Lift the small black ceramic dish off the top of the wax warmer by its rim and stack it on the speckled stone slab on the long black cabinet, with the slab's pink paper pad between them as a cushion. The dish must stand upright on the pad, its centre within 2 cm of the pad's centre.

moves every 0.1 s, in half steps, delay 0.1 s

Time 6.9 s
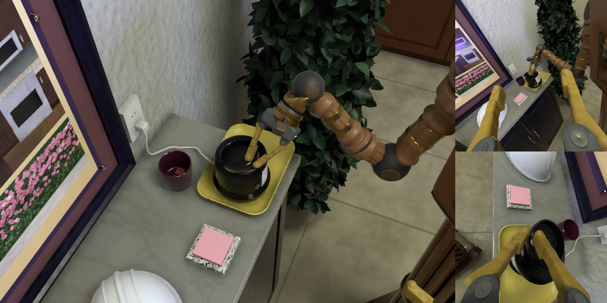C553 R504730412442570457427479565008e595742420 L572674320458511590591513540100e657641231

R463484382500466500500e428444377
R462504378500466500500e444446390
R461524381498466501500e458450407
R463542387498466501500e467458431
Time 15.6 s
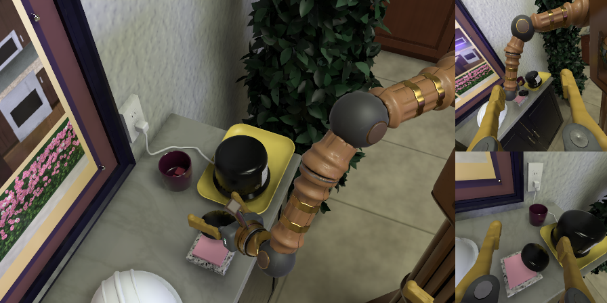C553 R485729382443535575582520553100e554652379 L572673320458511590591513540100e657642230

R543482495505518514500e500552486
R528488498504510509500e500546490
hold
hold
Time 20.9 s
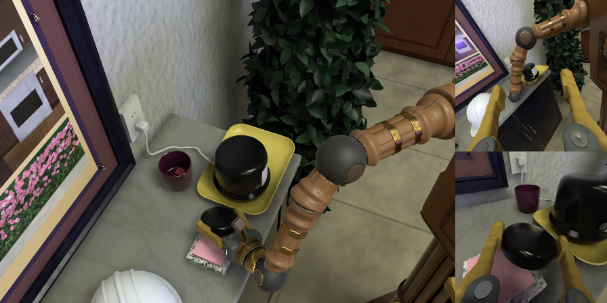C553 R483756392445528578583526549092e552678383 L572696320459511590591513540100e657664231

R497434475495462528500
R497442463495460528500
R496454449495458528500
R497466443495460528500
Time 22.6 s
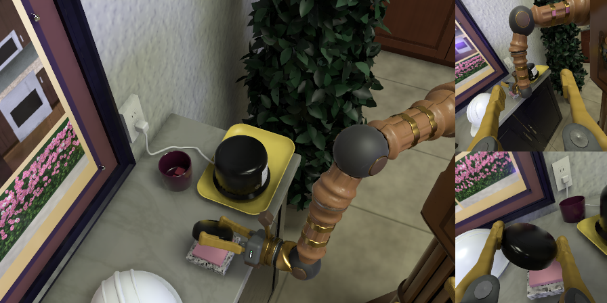C553 R481743376409507541535566566092e557669377 L572696320458511590591513540100e657663231

R504498502384510553500e470536538
R504498502379510557500
R504498502376510556500
R504498502374508557500e469544546
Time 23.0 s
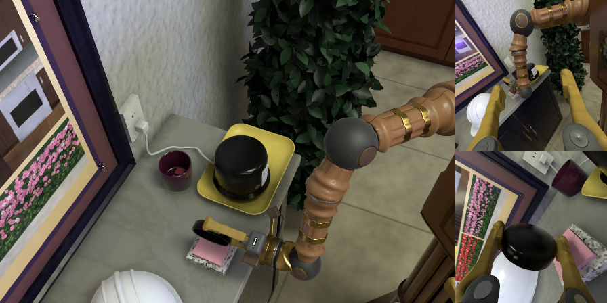C553 R481743376409507542513599511092e553670383 L572696320458511590591513540100e657664231

R504498502374508557500
R503498505374510557500
R503498505376510556500
R504498502381510556500
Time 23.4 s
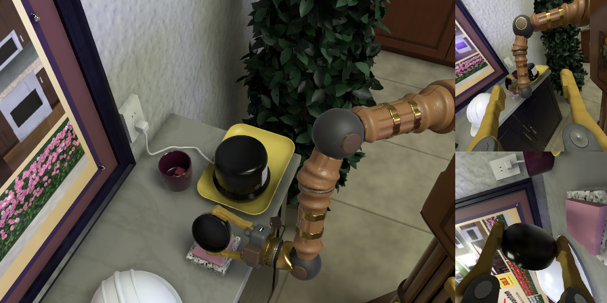C553 R481743376409507541481581445092e549673391 L572696320458511590591513540100e657664231

R504496502385508552500e486540519
R504498502401508547500
R504498502421506537500
R504502502450504522500
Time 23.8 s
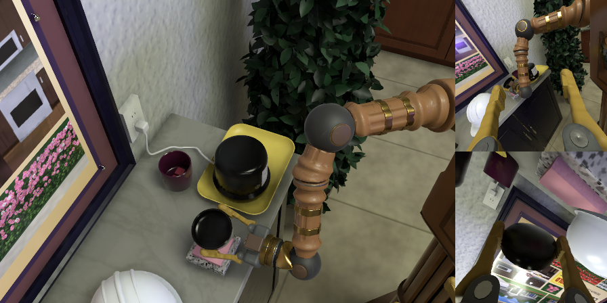C553 R481743376409507541460518410092e547677397 L572696320458511590591513540100e657664231

R504510502
R505524504491500504500
R507536503
R506546501
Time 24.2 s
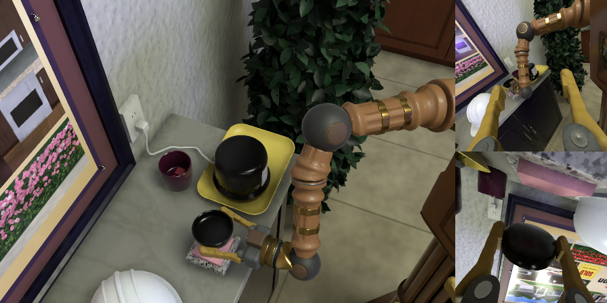C553 R481744376409507541458500409092e546678398 L572696320458511590591513540100e657664231

R506548501
R506538501
R507526503
R507514503
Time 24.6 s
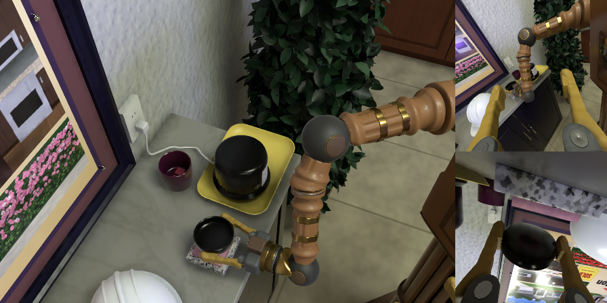C553 R481752376409507541459500409092e546685395 L572696320458511590591513540100e657664231

hold
R504500502
hold
hold
R504500502
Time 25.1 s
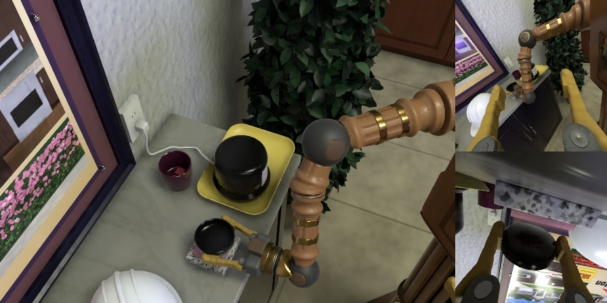C553 R481754376409507541459500409092e546686395 L572696320458511590591513540100e657664231

R503506501501500502500
R503514501
R504520499504500502500
R504524499504500502500
R504524499504500502500
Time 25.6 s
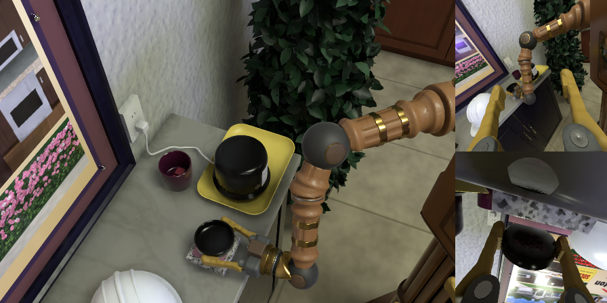C553 R481756376409506541459500409092e546688394 L572696320458511590591513540100e657664231

R503522501
R504516502
R504510502
hold
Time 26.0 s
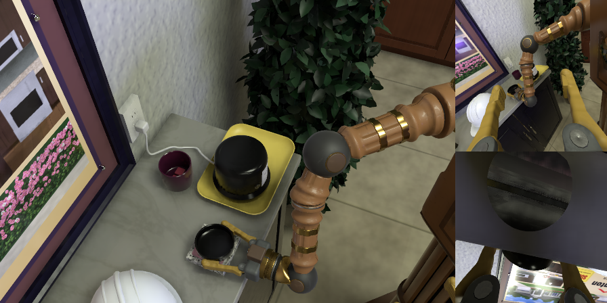C553 R481760375409504541459502409092e547692393 L572696320458511590591513540100e657664231

hold
hold
R504498502
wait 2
R504498502500500500510
hold
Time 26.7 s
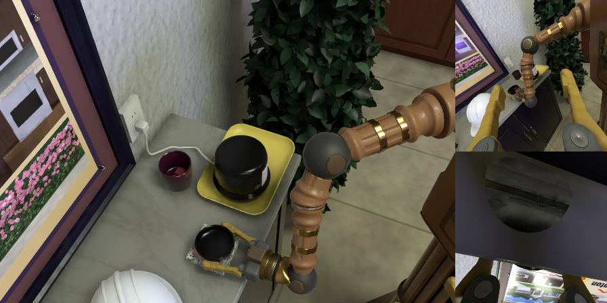C553 R481761375409505541459502409092e547693392 L572696320458511590591513540100e657664231

hold
hold
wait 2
R508498502
R512496499
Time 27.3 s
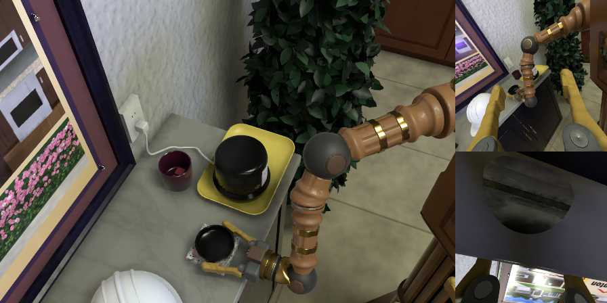C553 R481761375409505541459502409100e547693392 L572696320458511590591513540100e657664231

R523492494
R537486487
R557474477
R574456471
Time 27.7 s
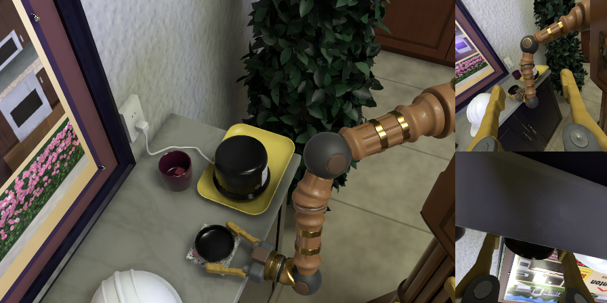C553 R484760374409505541459502409100e547692392 L572696320458511590591513540100e657664231

R578438468
R573424472e514448468
R556426479e516448470
R539438486501502502500e512462479
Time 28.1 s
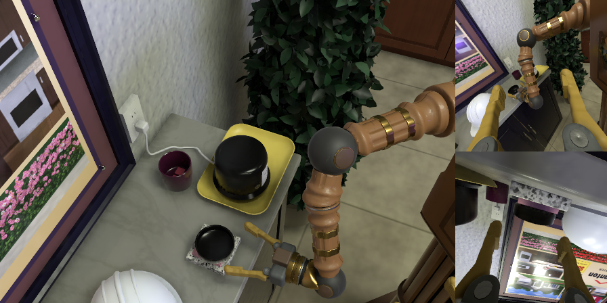C553 R495750368409505541459502409100e549684389 L572696320459511590591513540100e657664231

R524458493
hold
hold
hold
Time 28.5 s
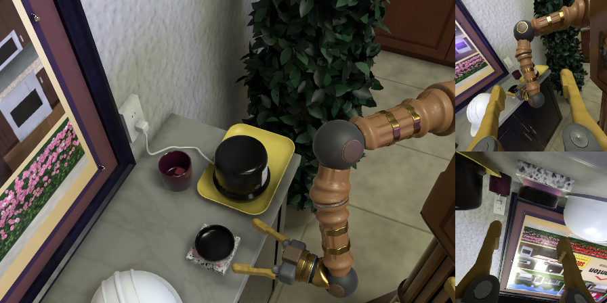C553 R499744367409504541459502409100e550677387 L572696320458511590591513540100e657664231

hold
hold
hold
hold
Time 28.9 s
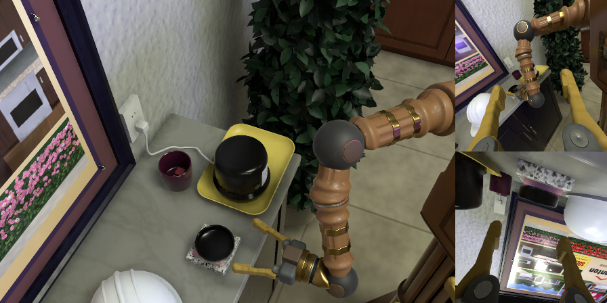C553 R499744367409504541459502409100e550677387 L572696320458511590591513540100e657664231

hold
hold
hold
hold
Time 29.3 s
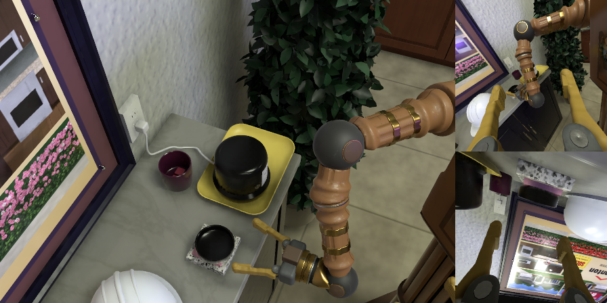C553 R499744367409504541459502409100e550677387 L572696320458511590591513540100e657664231

done
